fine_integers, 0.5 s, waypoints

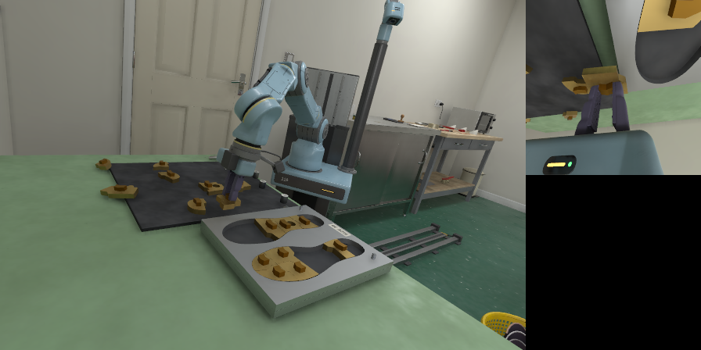R 768 -49 77, 14 -10 -99, 59 81 0, 18. Camera 1356 172 336, -92 -25 -31, -31 94 17
76804,-4874,7660,9178,28300,-765,1753

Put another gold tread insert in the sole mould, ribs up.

79647,1826,6547,9412,28173,-707,0
